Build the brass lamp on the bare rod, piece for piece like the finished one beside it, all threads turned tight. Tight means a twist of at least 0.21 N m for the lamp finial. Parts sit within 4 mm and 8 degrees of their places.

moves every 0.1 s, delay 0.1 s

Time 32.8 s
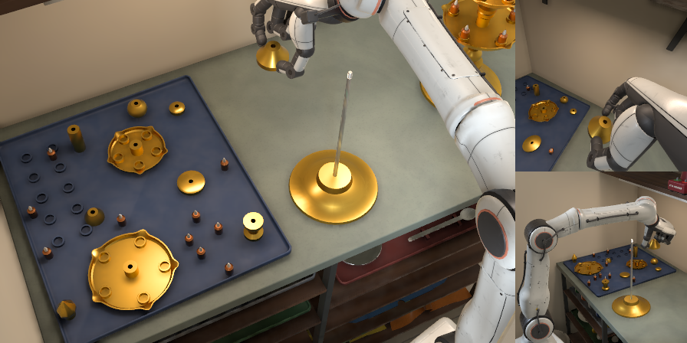C555 R513731474469594488447493584030t523531659i523602659m509564589r485560580l469559573e586686357

R549480489499496499500
R550480490499496499500
R549481490499496499500
R550481489499496499500
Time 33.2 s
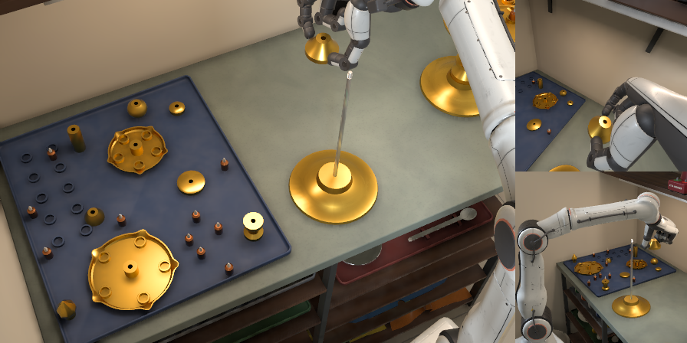C555 R535722470469594487442492581030t523531659i523602659m509564589r485560580l469559573e589685352

R551480489498496499500
R549481490498496499500
R550481490499495499500
R549482489499495499500
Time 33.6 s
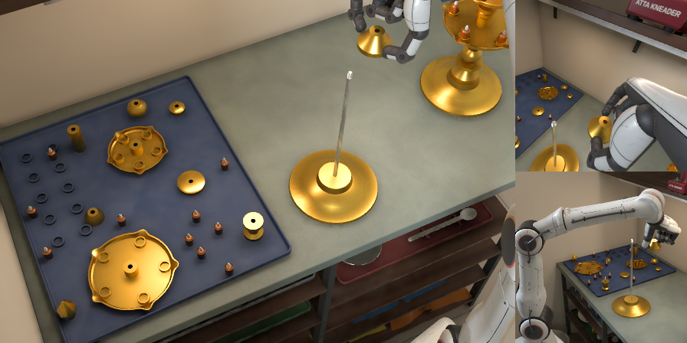C555 R559712464470594485437492577030t523531659i523602659m509564589r485560580l469559573e590685353

R545483490498496499500
R538485492498497499500
R528489494498497499500
R516495497
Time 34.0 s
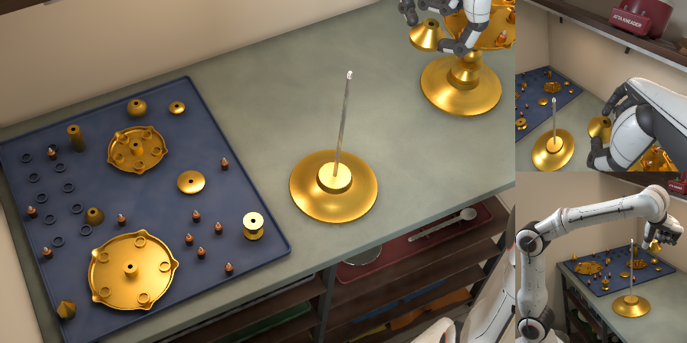C555 R575706461470594484434492575030t523531659i523602659m509564589r485560580l469559573e592686357

R506499499
hold
hold
R499499500
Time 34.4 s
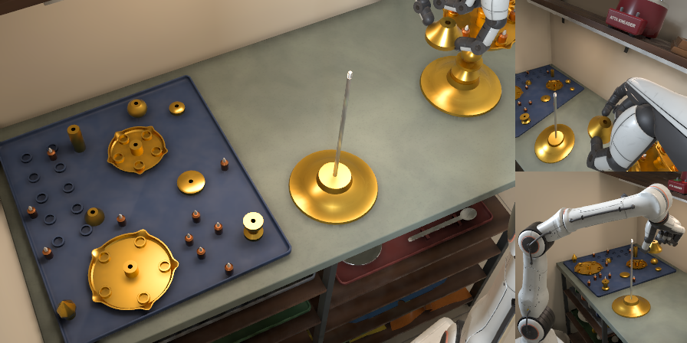C555 R577706460471594482433493574030t523531659i523602659m509564589r485560580l469559573e593686358

R500499500500500499500
R497499498
R489499495
R479500491
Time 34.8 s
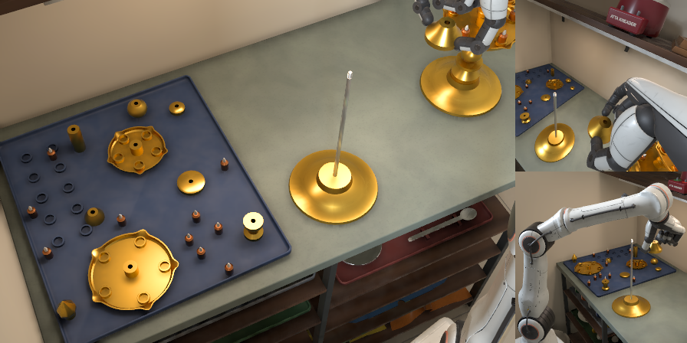C555 R576706460472594482433494574030t523531659i523602659m509564589r485560580l469559573e592686357

R468500486
R461500483
R459500482
R463500484t501516494i502484494r500501499
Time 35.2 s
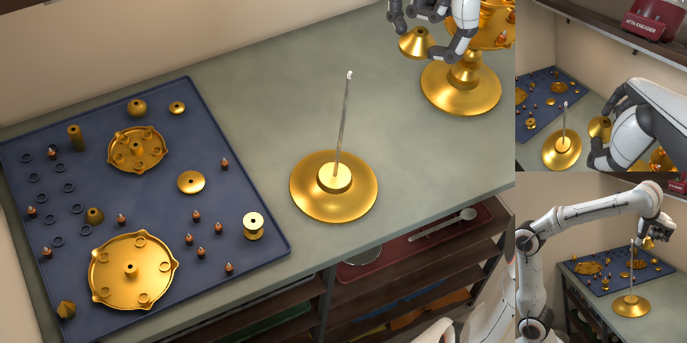C555 R559707453473594482433495574030t523531659i523602659m509564589r485560580l469559573e589685347

R471499487
R480499491
R491499496
hold
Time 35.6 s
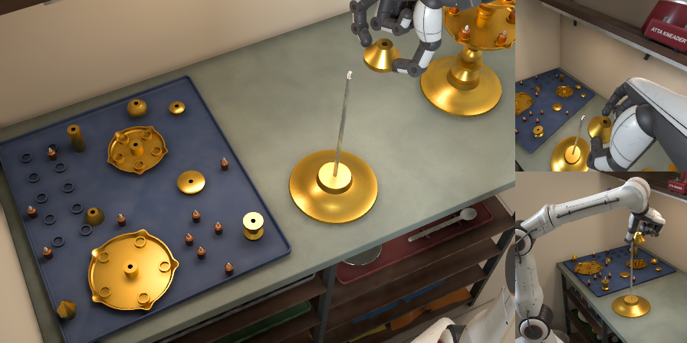C555 R550707449473595482433495574030t523531659i523602659m509564589r486561579l469559573e589685342

R501499500
R501499500500500501500
hold
hold
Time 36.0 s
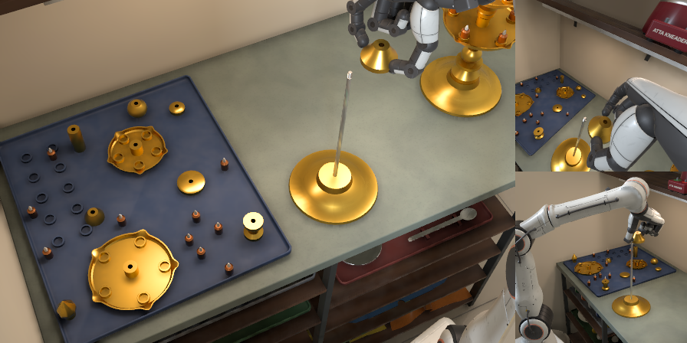C555 R550707449472594482433494574030t523531659i523602659m509564589r486561579l469559573e589685342

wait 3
R499500500
hold
R500499499
hold
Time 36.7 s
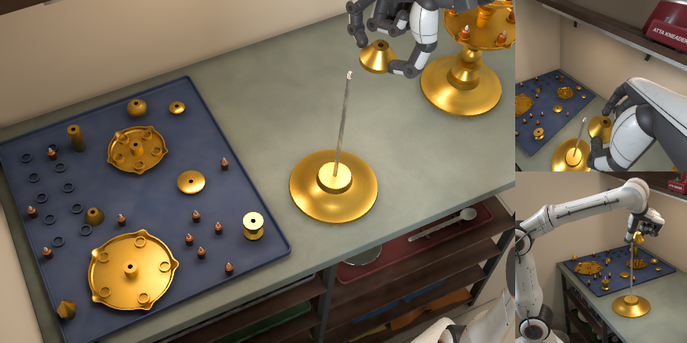C555 R550707449472594482433494574030t523531659i523602659m509564589r486561579l469559573e589685342

hold
R493498497
R483498492
R478498490
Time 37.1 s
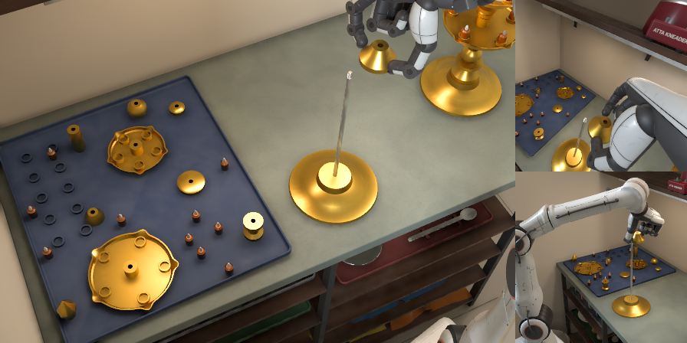C555 R547707448472594482433494574030t523531659i523602659m509564589r486561579l469559573e589685341

R479498490
R485500493
R492502496
R498503499
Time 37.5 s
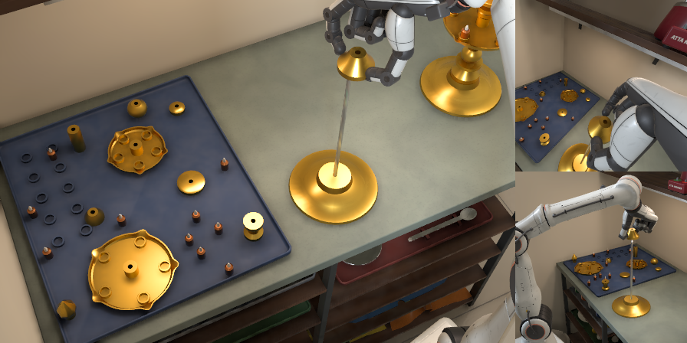C555 R539707444472594482433494574030t523531659i523602659m509564589r486561579l469559573e590686338

R500503499
R501503499
R501501500
R501500501
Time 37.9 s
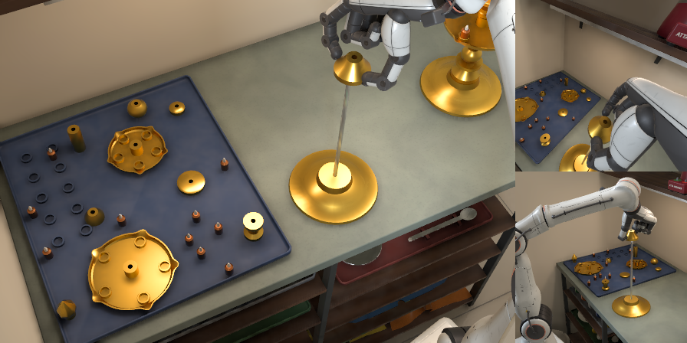C555 R539709444472594482433494574030t523531659i523602659m509564589r486561579l469559573e590686337

R501500502
R500500501
R499499500
R498500499
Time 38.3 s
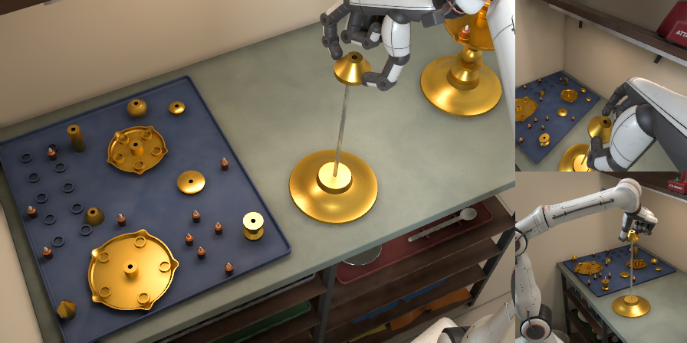C555 R539710445472594482433494574030t523531659i523602659m509564589r486561579l469559573e590686337

hold
R500500498
R502499498
R502500499
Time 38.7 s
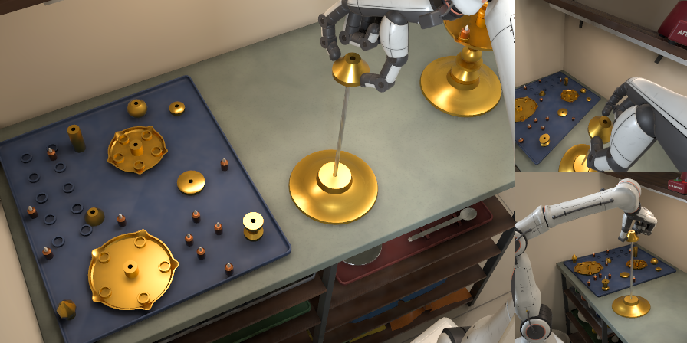C555 R539710444472594482433494574030t523532659i523602659m509564589r486561579l469559573e590686337

R501501500
R500502501
hold
Rt501517494i502485495
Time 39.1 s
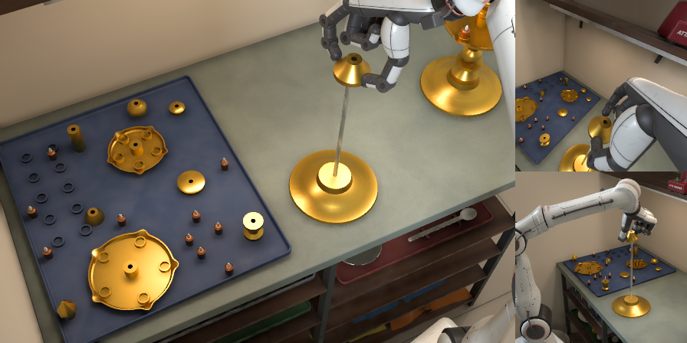C555 R539710445472594482433494574030t523531659i523602659m509564589r486561579l469559573e590686337

hold
hold
R500501501
R499501501
hold
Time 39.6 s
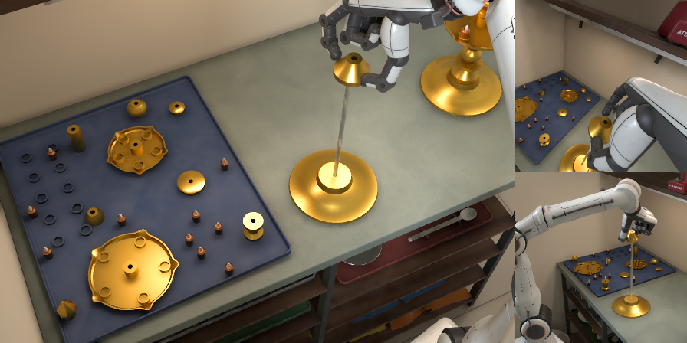C555 R539711445472594482433494574030t523531658i523602659m509564589r486561579l469559573e590686337

R499500499
R500498498
R501498497
R502499498
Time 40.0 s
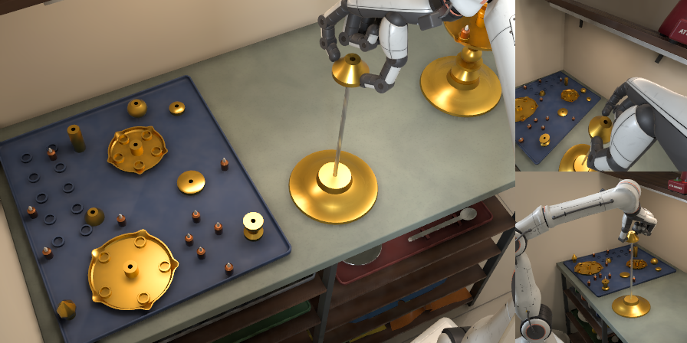C555 R539710444472594482433494574030t522532658i523603660m509564589r486561579l469559573e590686337

R503499499
hold
R503499500
R502499501
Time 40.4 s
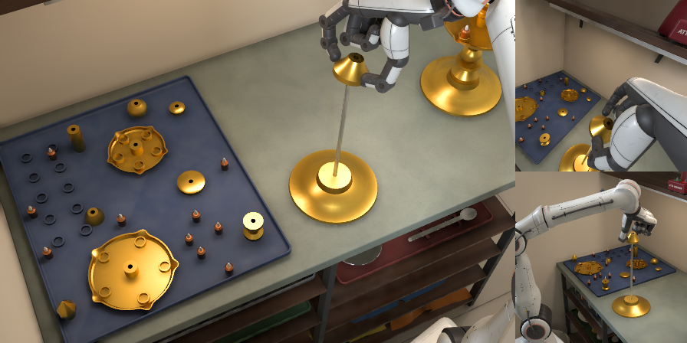C555 R539710445472594482433494574029t522533658i522603660m509564589r486561579l469559573e590686337

R501499502
R500499501
R499499500
R499499499
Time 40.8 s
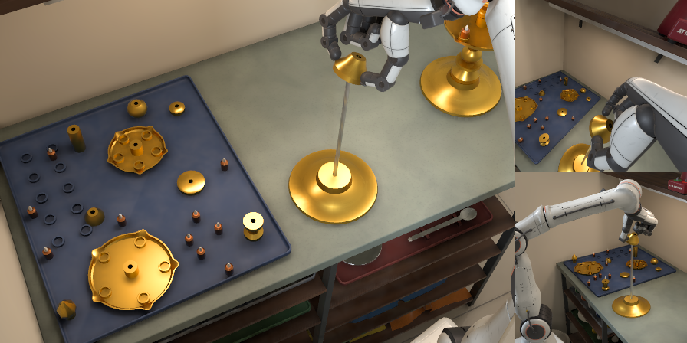C555 R539711445472594482433494574029t523533658i523603660m509564589r486561579l469559573e590686337

R500500499
R500500498
R501501498
hold
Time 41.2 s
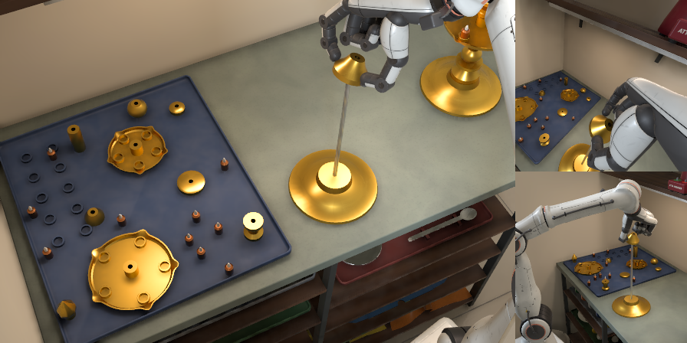C555 R539711445472594482433494574029t523533658i522603660m509564589r486561579l469559573e590686337

R501500500
hold
hold
R501500500
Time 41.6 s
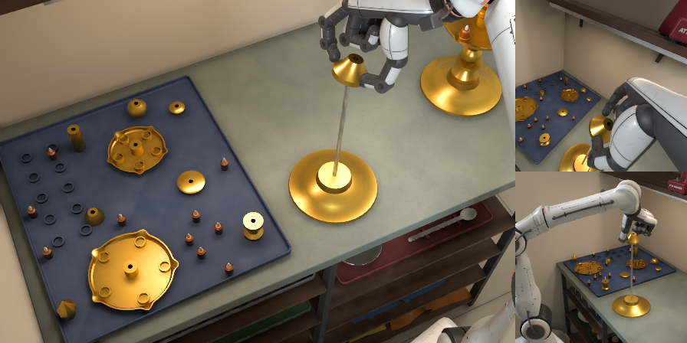C555 R539711445472594482433494574029t523533658i523603660m509564589r486561579l469559573e590686337

R500501500
R500502500
R501502499
R501503499
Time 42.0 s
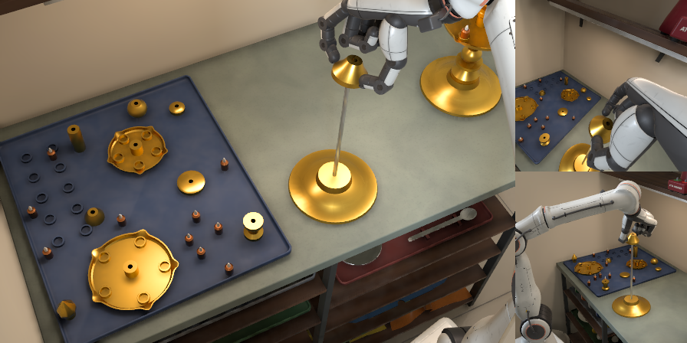C555 R538712444472594482433494574029t523533658i523603660m509564589r486561579l469559573e590686336

R502504500
R502504501
R501505501
R500506500t501511494i502487493
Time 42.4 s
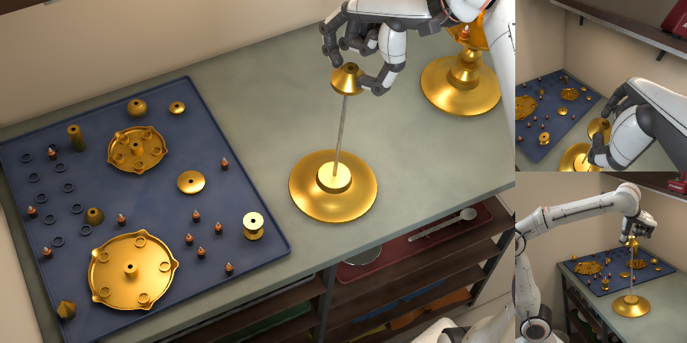C555 R539714445472594482433494574009t524546653i525588655m509564589r486561579l469559573e590686336

R500507499t502509496i502490496
R501507499t500490502i499504503m500499504r500499503l501499502
Rt500493504i499502505m500498517r500496514l501496512
Rt500498504i499506504
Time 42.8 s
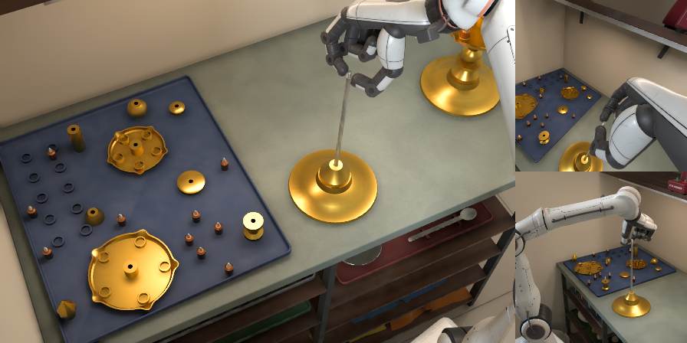C555 R539717445472594482433494574010t524543653i525587655m509562595r486559585l469557577e590686335

Rt500506501
Rt500508500
R500501500t500506500r500500501
Rt500503500
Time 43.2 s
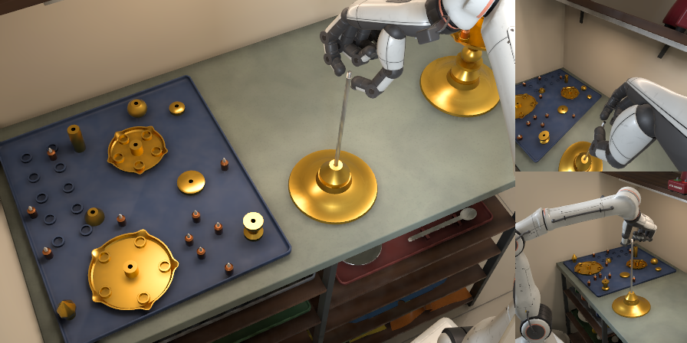C555 R539717445472594482433494574003t525551655i525589657m509562605r486557593l469555585e590686335

R500503500t500502500
R501504500t500502500
R501505499
R500505499t500502500
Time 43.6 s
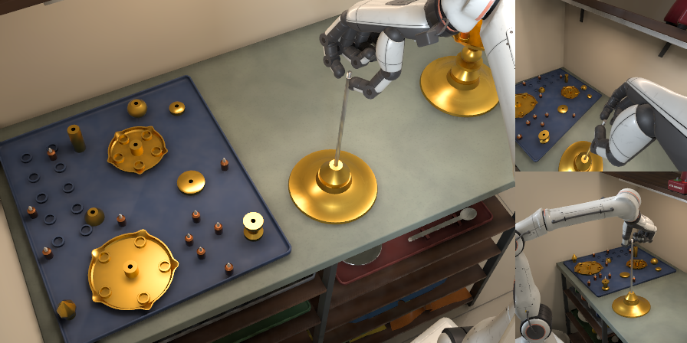C555 R539719444472594482433494574000t525554655i525589657m509562605r486557594l469555585e590686335

R500504500t500503500
hold
Rt500503500
hold
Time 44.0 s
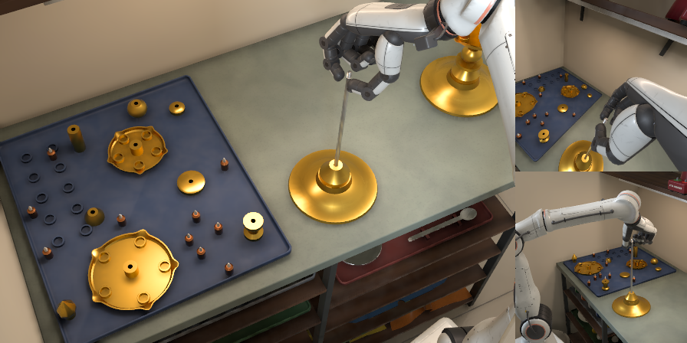C555 R539720445472594482433494574000t525557655i525589657m509562605r486557594l469555585e590686334

Rt500503500
R500501500t500502498i500496498m500500499r500500499l501500499
R500509500t501507495i501491496m500500496r500500496l501501497
R500519500t501512493i502486494m500499495r500500496l501501496
R500525500t501511494m500500495r500500496l501501496
R501528501t500510495m500500495r500500496l501501496
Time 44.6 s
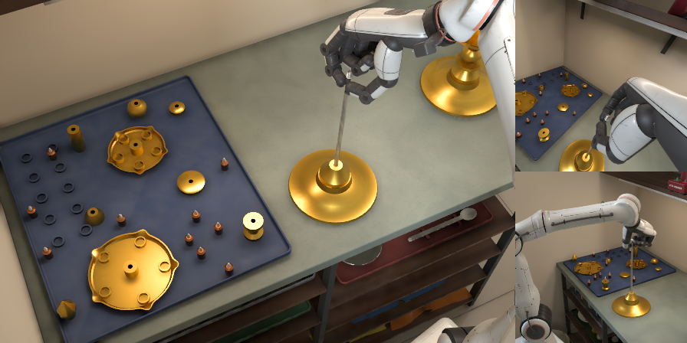C555 R538725444471594482433494574000t526562652i526581653m509561601r486557590l470556581e590686333

R502531502i501493498m500500496r500501496
R502530503t499509496i501492497m500500496r500501496l500501497
R502530503m500500496r500501496l500501497
R503530502t500510495i502491496m500500496r500501496l500501497
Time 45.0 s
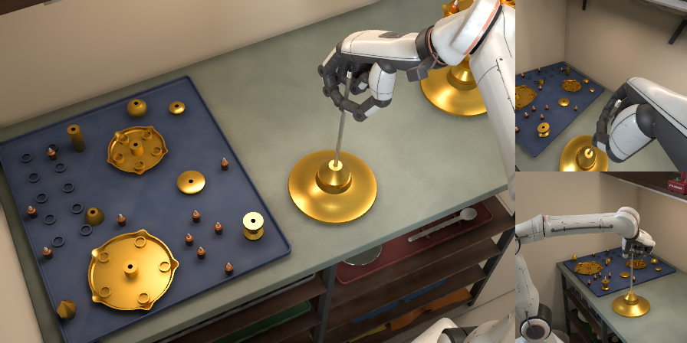C555 R538737444472594482433494574000t527563652i526580654m509561595r486558585l470558577e591686332

R503530502m500500496r500501496l500501497
R502530503m500501497l500501497
R502530503t499511495i501491496r499502498
R502529502m500502498
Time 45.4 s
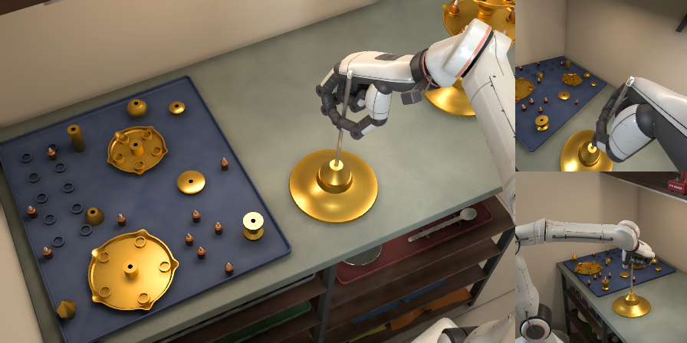C555 R538751444472594482433494574000t527563652i527579654m509562590r486559580l469559573e590686332

R502529502i501490496r499502499
R502529502t499512494i502490495r500502499
R502529502i502489495
R502530502t500513493i502489494
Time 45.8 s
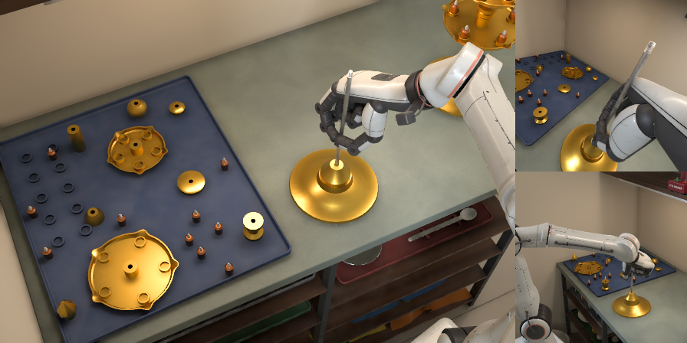C555 R538761444472594482433494574000t527564653i527578654m509564589r486561580l469559572e590686333

R502530502
R502530502
R502529502
R502529502
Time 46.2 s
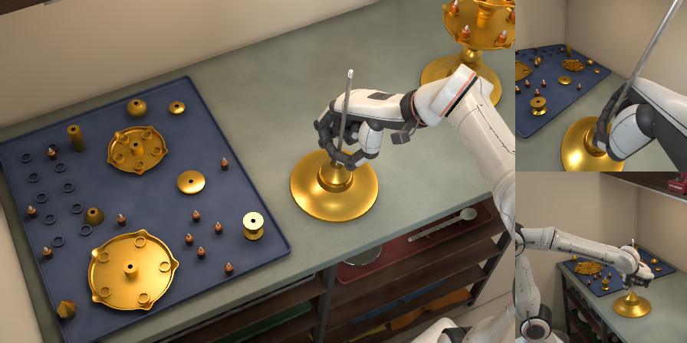C555 R538774444472594482433494574000t527564653i526578654m509564589r486561579l469559572e590686337

R502525501
R502520501
R502521500i502490497
Rt499512495
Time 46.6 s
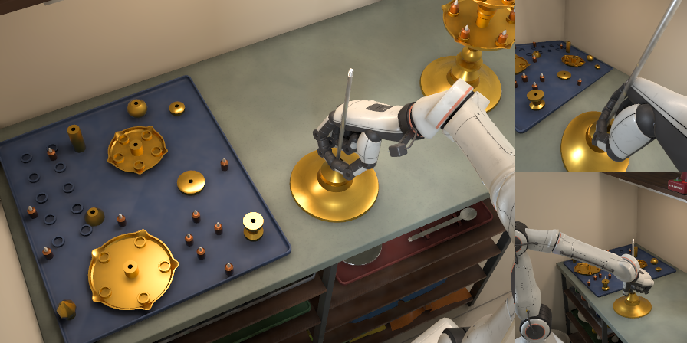C555 R538779445471594483433493574000t528564651i527579652m509564589r486561579l469559572e590685339

R501520499
hold
R500519498
R500514498
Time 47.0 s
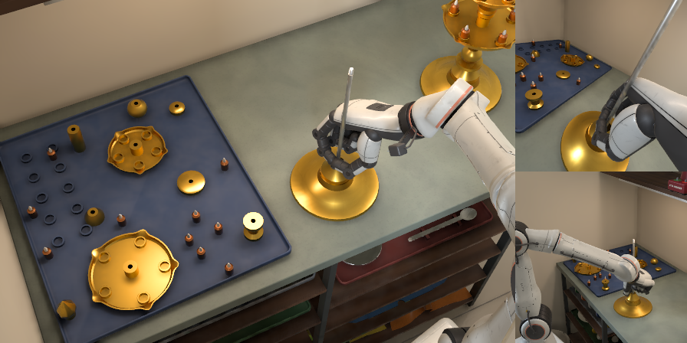C555 R539779445471594483433493574000t528564651i528579652m509564589r486561579l469559572e590685339

R500508497t499511496i501490498
R500501497t497501501i499498502m500499504r500499502l501499502
R500495498t495481506i497513506m500499508r500498505l501498504
R500490499t494474507i496520507m499498515r500495510l501497510
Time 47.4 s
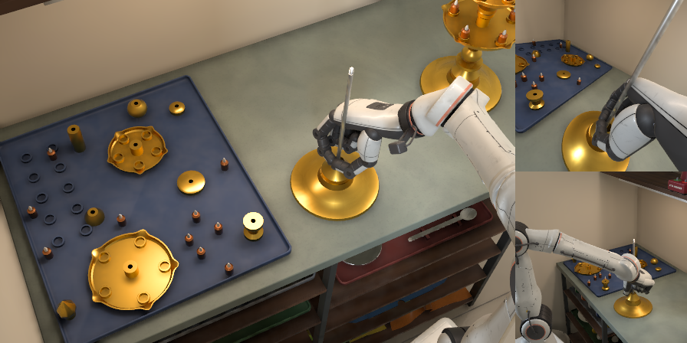C555 R539778445472594481433494574000t525560654i526582656m509563593r486560582l469558574e590686339

R500486499t495468506i496522506m499498511r500497511l501498506
R500485499m500500508l500499503
R500486499r500500503l500500502
R500486499t501497500m500501501r500501502
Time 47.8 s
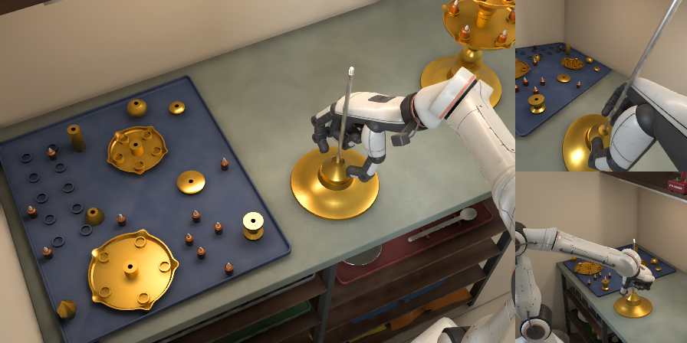C555 R539772445471594481433494574032t520529660i522603662m509562605r486557593l469556581e590686337

R500485500t501500500l501500503
R504481502
R507476506l501500502
R508470512501500499500l500500501
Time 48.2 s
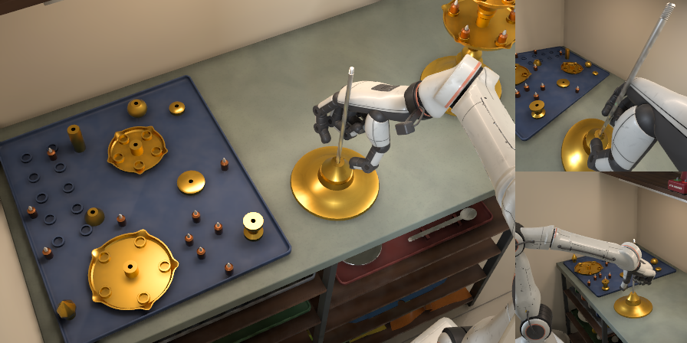C555 R541762447471594482433494574032t522529660i522604662m509562605r486558594l470556584e590686335

R504466518
R495467524500499500500
R485469529500498500500
R475473531500497500500
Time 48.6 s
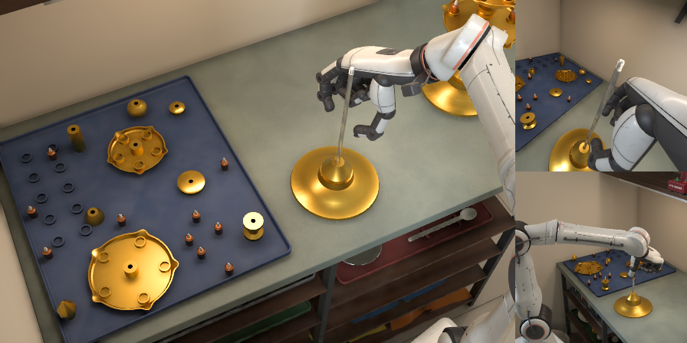C555 R537748458473594481431494573032t522529660i522604662m509562605r486558594l470556585e589685344

R468473530500497500500
R461473524500497500500
R457473516501497501500
R455474505501498501500
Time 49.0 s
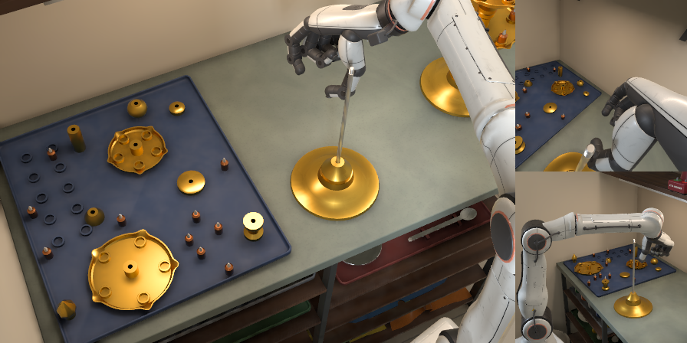C555 R522738467474594479428496569032t522529660i522604662m509562605r486558594l470556585e587686359

R454475496501498501500
R453477486501497501500
R453481479
R455490477500498501500
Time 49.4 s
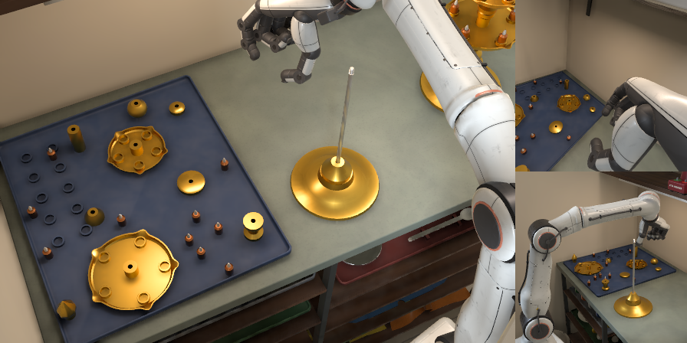C555 R502728462476595479426496567032t522529660i522604662m509562605r486558594l470556585e583687362

R457498478500497501500
R462511482500497501500
R468521485
R474535489500498502500
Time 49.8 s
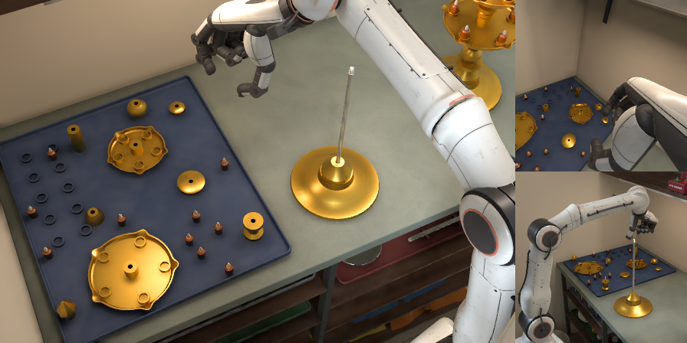C555 R483734454477595478423496563032t522529660i522604662m509562605r486558594l470556585e580687362

R479545493500497501500
R484551498500497501500
R489552500500498501500
R491553500500498501500
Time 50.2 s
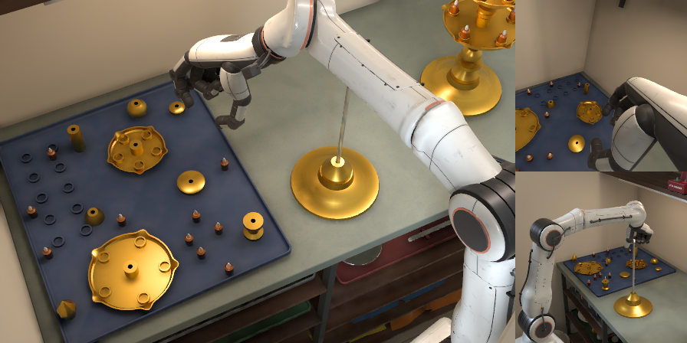C555 R476756453478595476420496560032t522529660i522604662m509562605r486558594l470556585e577688365

R491554499500498501500
R491552497500498500500
R492547494
R494537492
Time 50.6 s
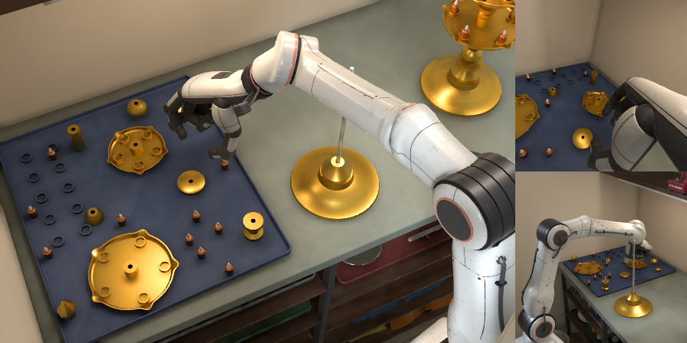C555 R471778451479594475418497557032t522529660i522604662m509562605r486558594l470556585e572690370

R496525492501500501500
R498512494
hold
hold
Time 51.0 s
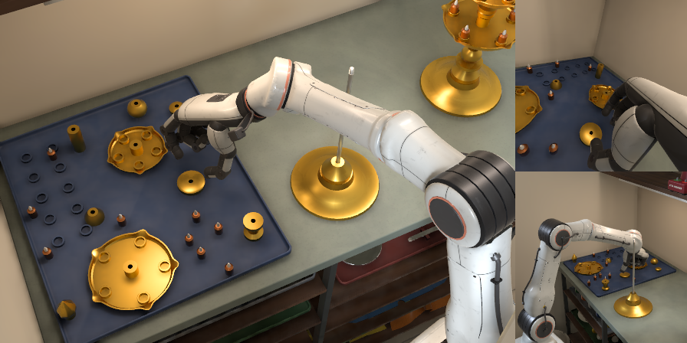C555 R470782449478594476418496557032t522529660i522604662m509562605r486558594l470556585e571690371

hold
hold
hold
R502499500
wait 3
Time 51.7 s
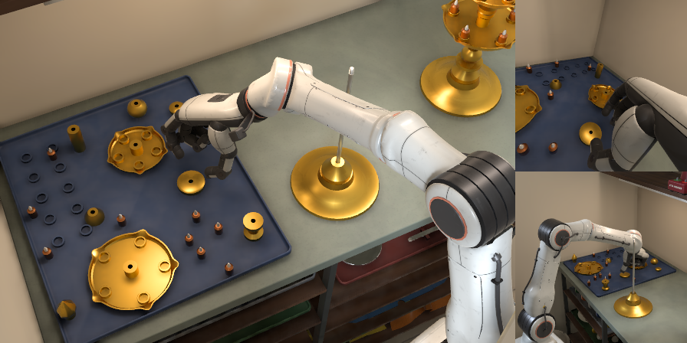C555 R470782449478594476418496557032t522529660i522604662m509562605r486558594l470556585e572690371

R499506496
R497515493500501500500
R495520491
R495520491500501500500
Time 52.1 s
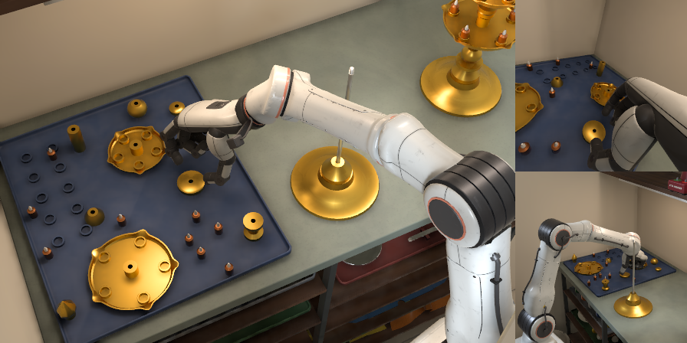C555 R469788447478594475419496558032t522529660i522604662m509562605r486558594l470556585e570691371

R497517495
R500513498
R501506500
hold
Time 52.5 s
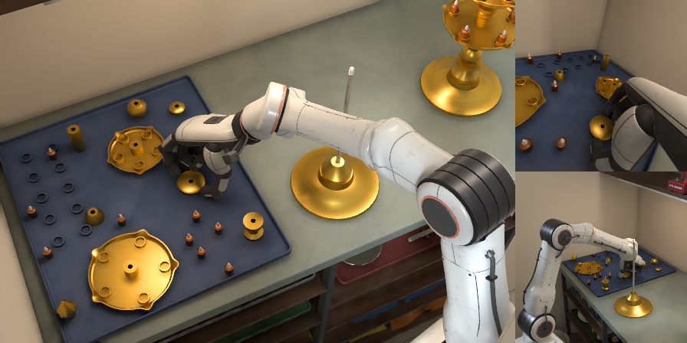C555 R468794446478594476419496558032t522529660i522604662m509562605r486558594l470556585e569691372

hold
hold
R501500499t501502496i501498495
Rt501504495i501496495
Rt501504496i501496496
